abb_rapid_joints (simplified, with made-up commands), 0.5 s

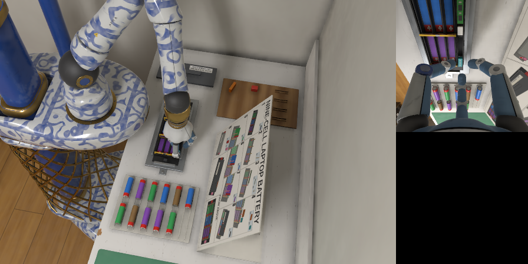R joints -36 37 -49 140 65 30 -39, 352 -50 64, 0 -1 -100, 87 -50 1, 28, tips 0 -22 146, 19 11 146, -19 11 146. Torso joints 572. Base. Camera 506 -696 1213, -8 53 -85, 99 17 2
MoveAbsJ [-35.6,37.0,-49.5,139.8,64.7,29.8,-38.8], v10, fine, tool0;
g_MoveTo 27.9;
Set_thumb [0.0,-22.5,146.2];
Set_index [19.0,10.7,146.4];
Set_middle [-18.8,10.7,146.4];
Set_torso [571.7];
Set_base [0.0,0.0,0.0];

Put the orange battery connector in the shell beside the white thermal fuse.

MoveAbsJ [-54.2,41.5,-50.5,130.3,59.1,35.8,-15.0], v300, fine, tool0;
g_MoveTo 27.7;
Set_thumb [0.0,-21.5,146.3];
Set_index [19.0,11.2,146.2];
Set_middle [-19.1,11.3,146.4];
Set_torso [572.6];
Set_base [-0.1,0.2,0.0];
